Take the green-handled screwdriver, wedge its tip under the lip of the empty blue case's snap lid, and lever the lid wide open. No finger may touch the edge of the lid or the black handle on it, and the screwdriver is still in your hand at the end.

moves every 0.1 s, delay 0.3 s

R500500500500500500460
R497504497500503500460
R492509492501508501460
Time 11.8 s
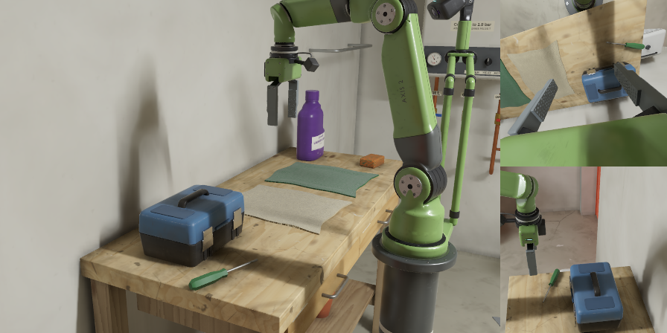C517 R520563546500600500454500411104

R483520483502518502460
R474530474502528503460
R468538468503534503468
R466541466504537504500
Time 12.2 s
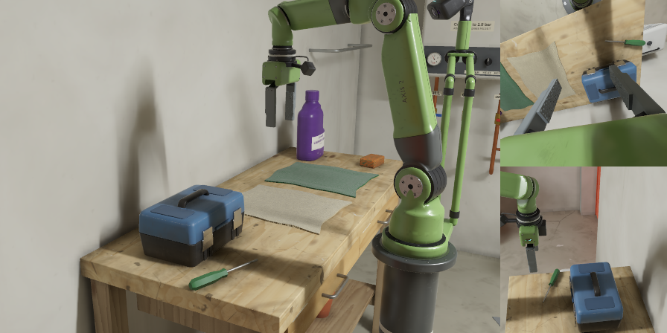C517 R517567542499600502443500418073

R465543464505539503500
R465543464505540503500
R466543465505540502500
R467543465505540502500
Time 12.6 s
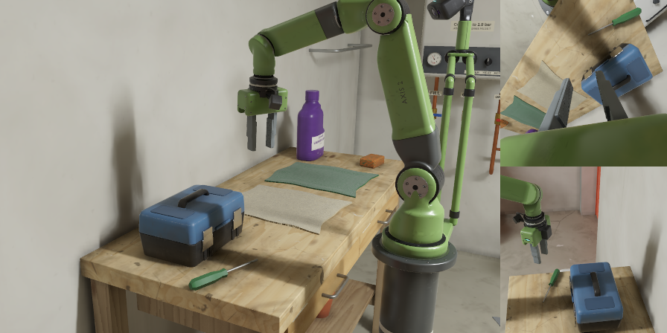C517 R503584528497600508410501457041

R467544465505539501500
R467545465505539500500
R469545466505539499500
R471545467504538499500
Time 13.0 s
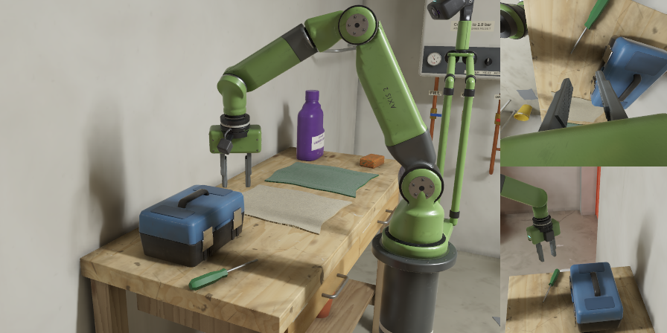C517 R489602514503599516401501511041

R476542472504533499500
R481537477503528499500
R487528485502520499500
R492520491501512499500
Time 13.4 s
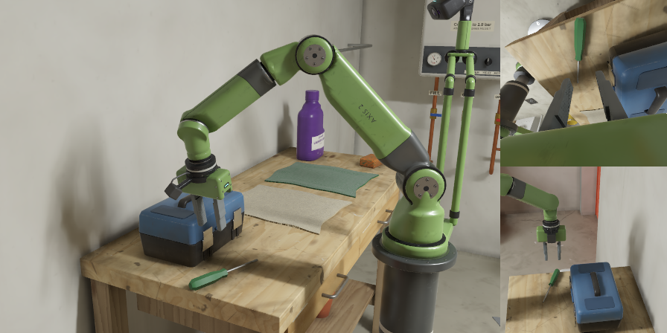C517 R478621500514597519420500559041

R496511496500506500500
hold
hold
hold
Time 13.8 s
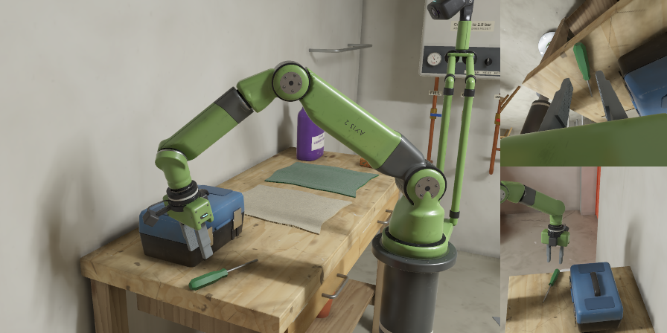C517 R474630495520596518434500575041

hold
R501505502
R503512503
R505520504500501500500
R505524505
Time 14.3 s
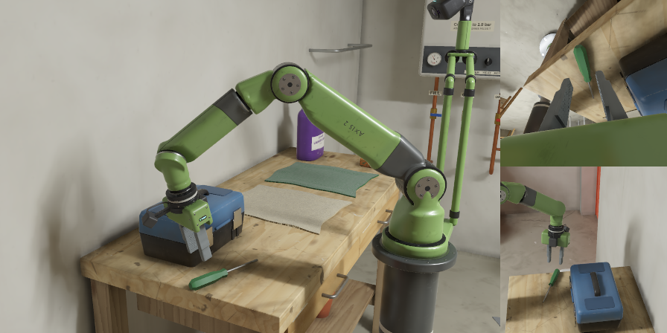C517 R474630495519597517434500575041

R505526505
R505525505
R505522504
R504518503
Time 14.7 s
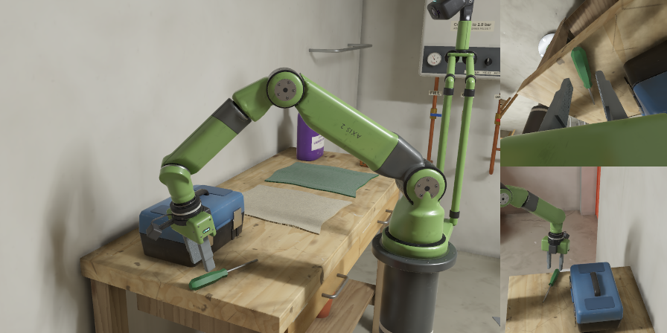C517 R476640497519597517434500575041

R502512502
R501507501
R501503501
hold
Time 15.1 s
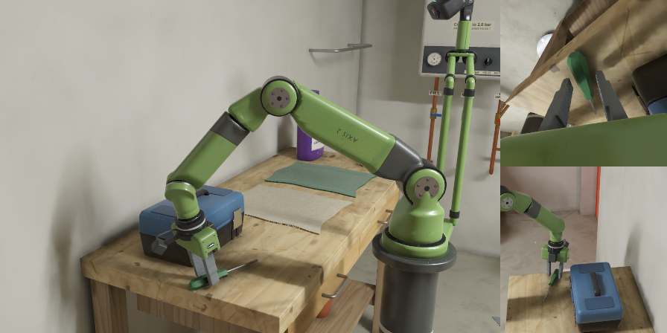C517 R478647499519597517434500575041

R500500500
hold
R499500500500500500460
hold
R500500500
hold
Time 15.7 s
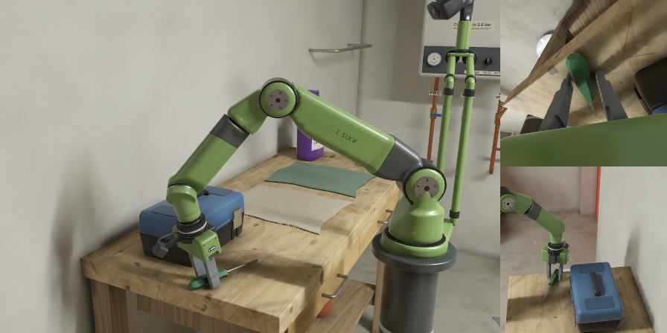C517 R478648499519597517434500575041

hold
hold
hold
hold
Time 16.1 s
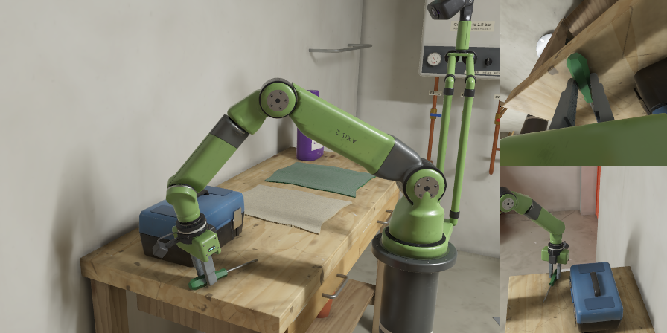C517 R478648499519597517434500575023

R500493500
R501486501501499500500
R506477507504493500500
R512473515508486501500
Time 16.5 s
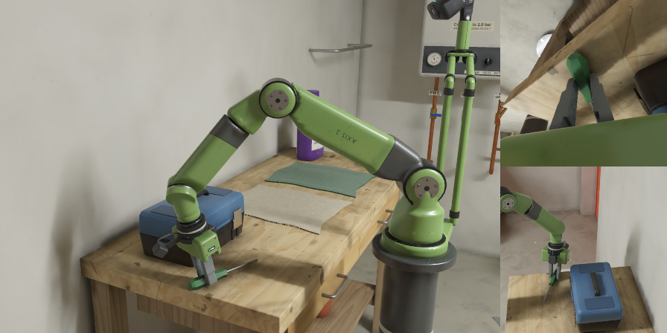C517 R478648499519597517434500575022

R518478522511480502500
R520488526514475503500
R520496527515473504500
R517500525514474504500
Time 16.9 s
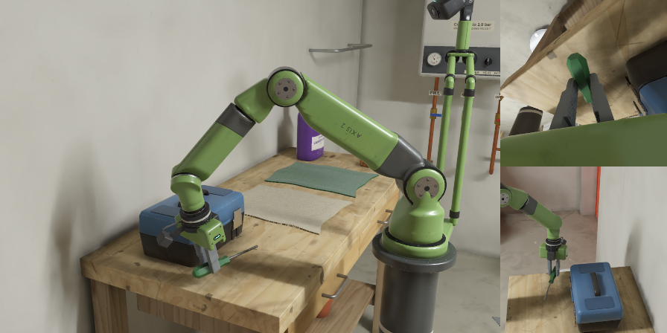C517 R481639503515595527425493566022

R508506521510479504500
R499511517507484503500
R494511512504490502500
R493508506
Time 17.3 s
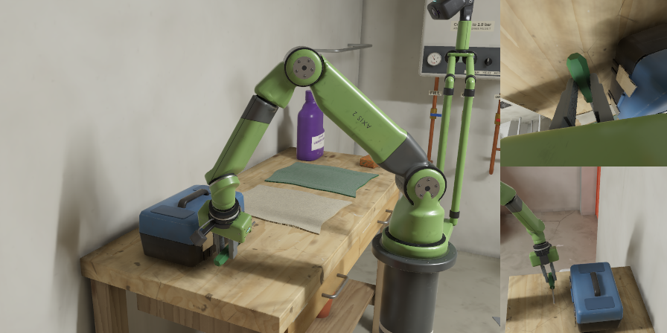C517 R489638514496588547408479532022

R495503502501499501500
R498501501
hold
hold
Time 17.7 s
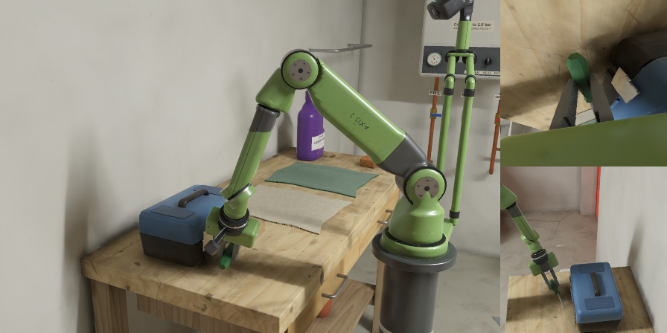C517 R486642518487586550405475519022

R496502502
R491503504
R488503506
R488501507
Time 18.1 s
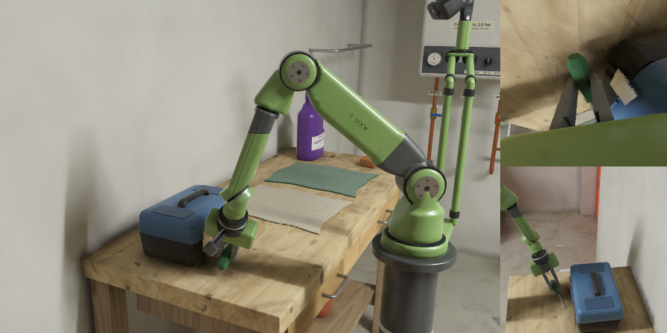C517 R486642518487585550405474519022

R489501506
R491499505
R494497503
R496496502
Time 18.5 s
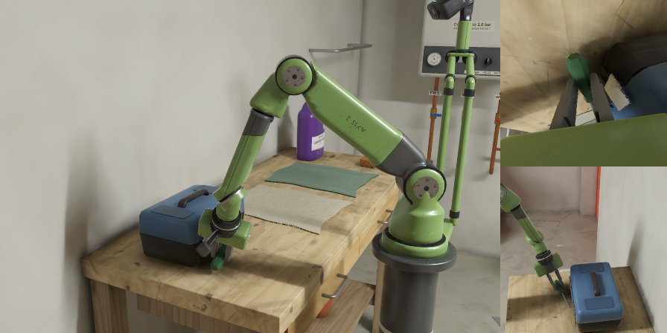C517 R481643521487586550405474519022

R497495501
R497495501
hold
hold
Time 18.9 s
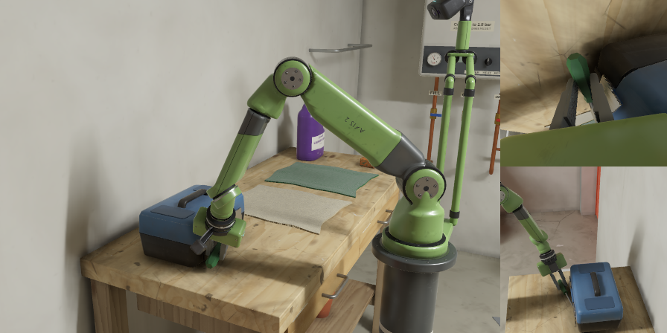C517 R479642522488586550405474520022

hold
R499495499498498500500
R499492498495498501500
R498490498494498502500
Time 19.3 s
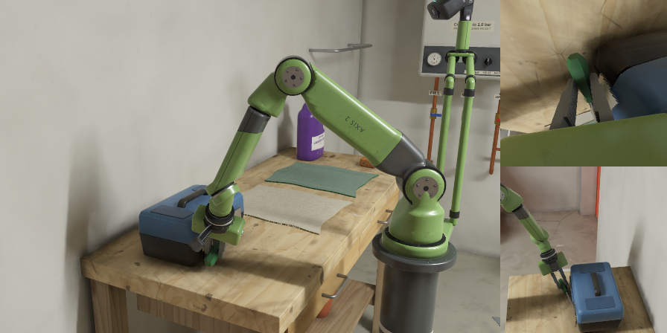C517 R479641522487586549406474521022

R499490498494498502500
R499490499494498502500
R499490499494498501500
R499490499494498501500
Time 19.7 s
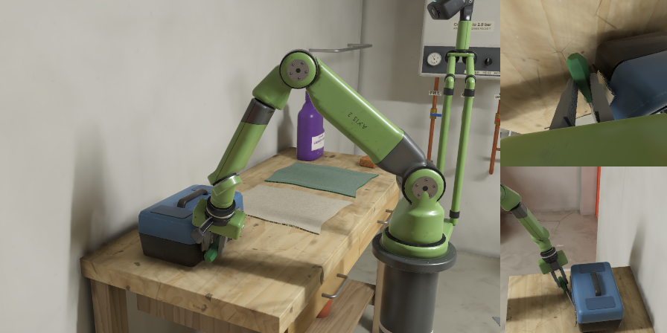C517 R479638521485590541406474522022

R499489499493498502500
R499489499493498502500
R499489500494498502500
R499490500494499502500
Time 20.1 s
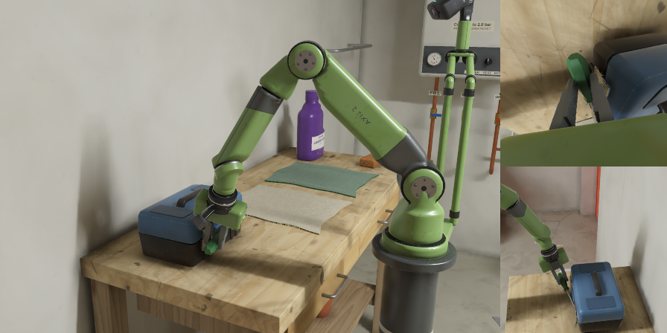C517 R479635521482594531406474524022

R499490501494499502500
R500494500
hold
R500499500500499500500
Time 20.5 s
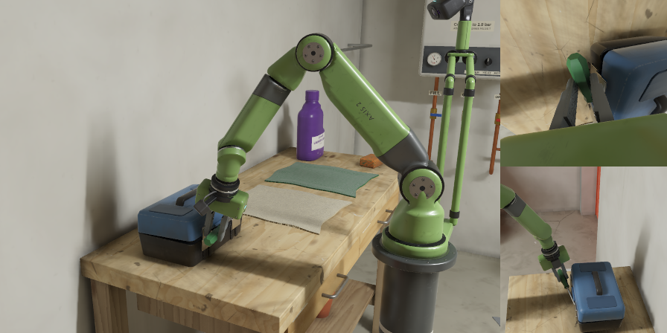C517 R478631520479596521407474525022

hold
hold
R509503501504491497500
R518506502508482495500
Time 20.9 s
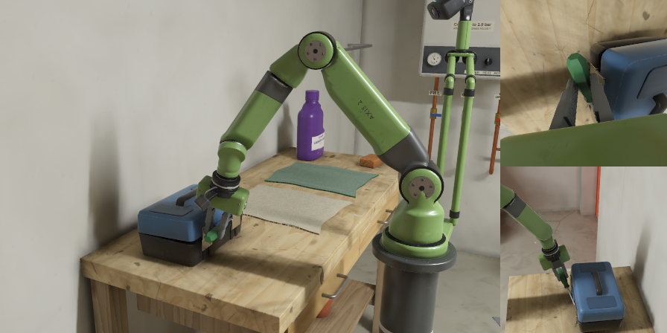C517 R478630521479596519407474525022

R521506503508478494500
R520504505506478494500
R518502507505477493500
R516499508505475493500
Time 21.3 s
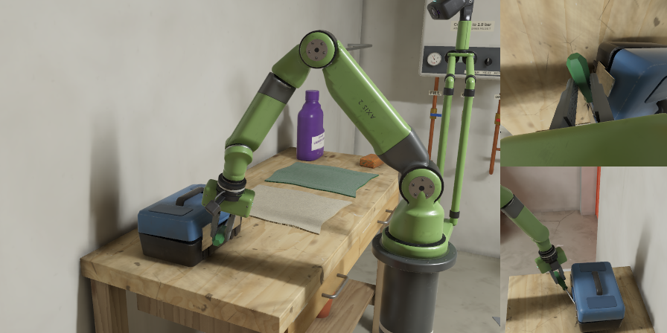C517 R484632521480595522402478504022

R511492508505475493500
R508486507505476494500
R501483504508477496500
R497483502510479498500
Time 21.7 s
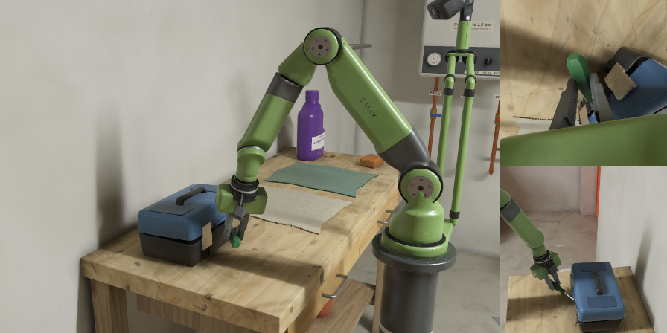C517 R491632524482596520405489470022

R491483499513482501500
R487485498514487504500
R484486498514492507500
R484486501513496509500
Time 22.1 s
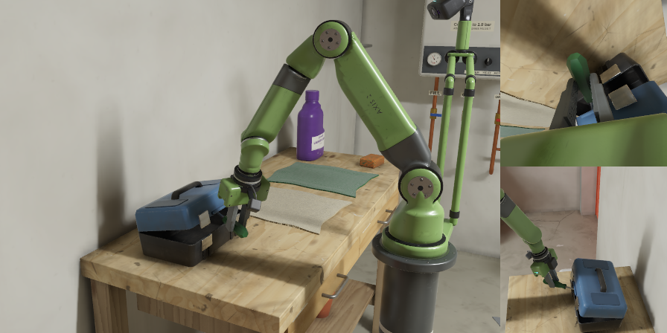C517 R490626525478594527419498442022

R481488505513498510500
R478490508511500510500
R472495506508500507500
R466499503505500505500
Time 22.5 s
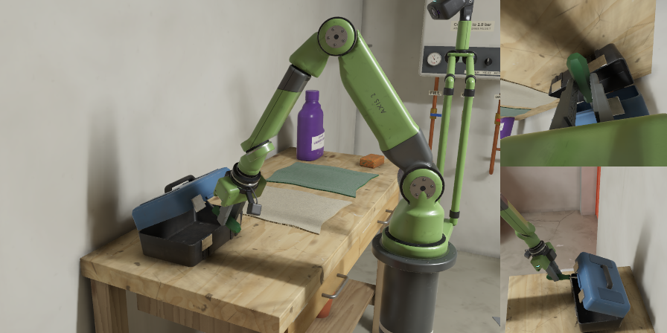C517 R483621525466584541423500436022

R461505498
R460509494502499501500
R461511491
R464511490
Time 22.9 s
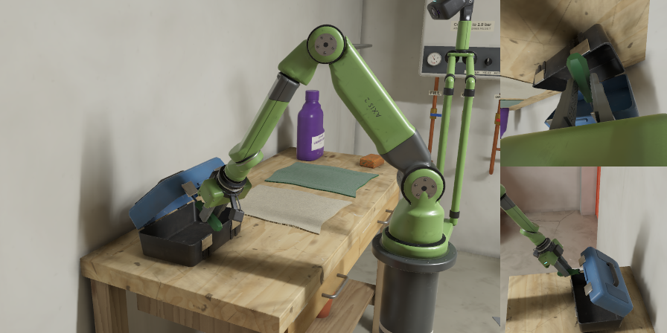C517 R470621526460578548423500436022

R470509490
R476507492
R481508497
R484510501
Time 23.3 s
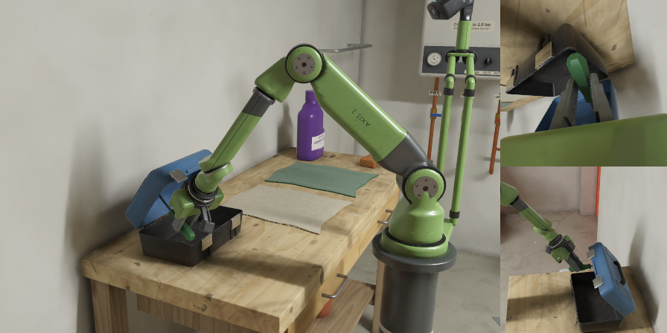C517 R456626522460578549423500436022

R489507503
R493503503
R501500500
R509500496
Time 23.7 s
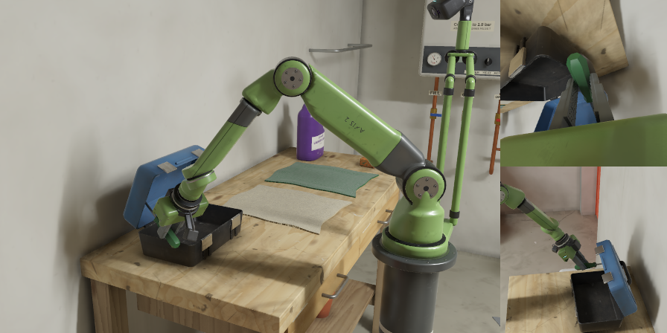C517 R449629522459578548424500436022

R512499494
R511500494
R509500496
R505500497
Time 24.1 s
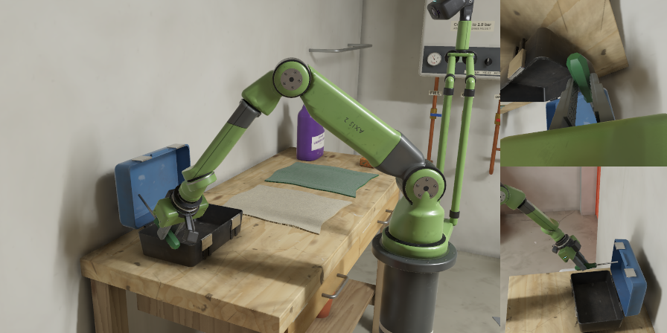C517 R451629521459577548424500435022

hold
hold
hold
hold
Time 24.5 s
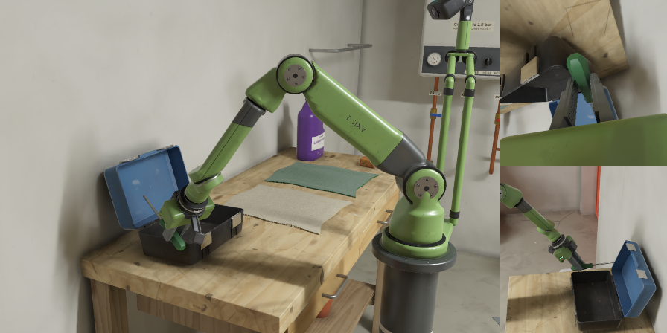C517 R453629520459578548424500435022

R500497500
R501493499
R505486497
R511480495
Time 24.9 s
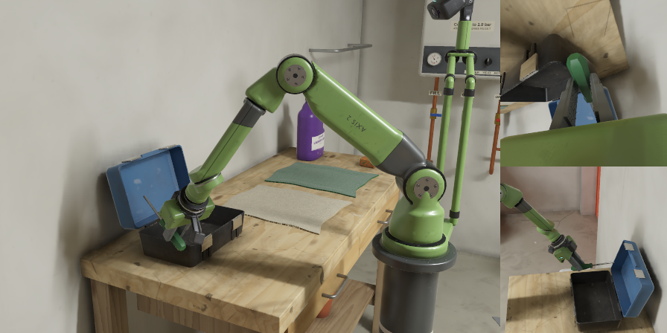C517 R453629520459578548424500436022

R518475492
R521474489
R520478490
R516486492
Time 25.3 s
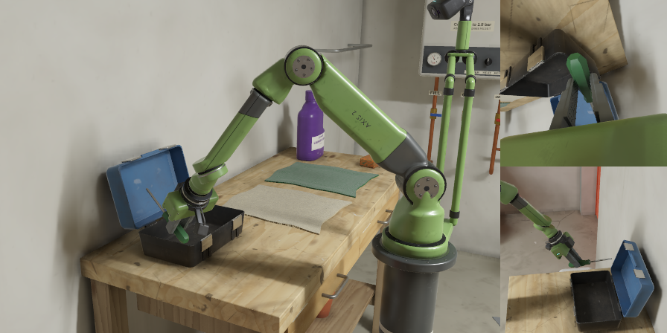C517 R458621518459577548424500435022

R509493496
hold
hold
hold
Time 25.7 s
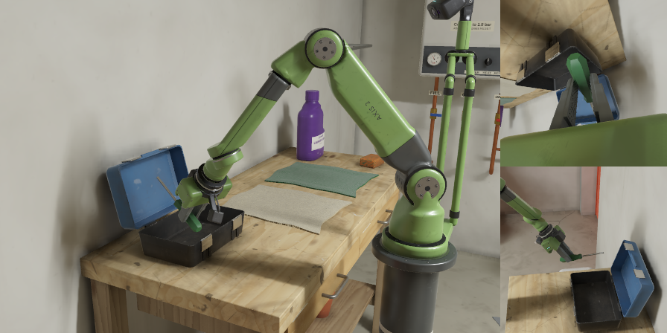C517 R464615514459577548424500435022

hold
hold
hold
hold
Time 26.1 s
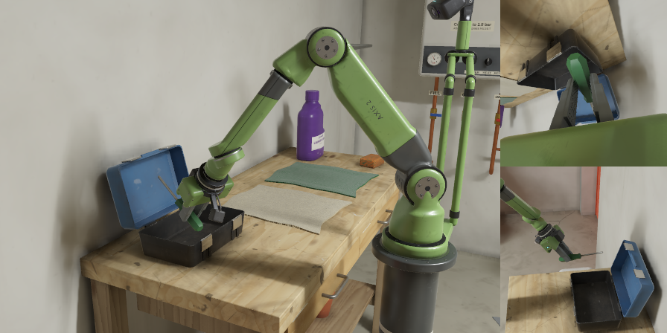C517 R464615514459578548424500436022

hold
hold
hold
hold
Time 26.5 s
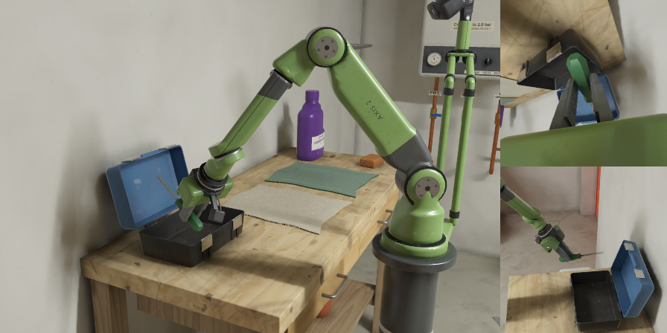C517 R464615514459578548424500436022

done
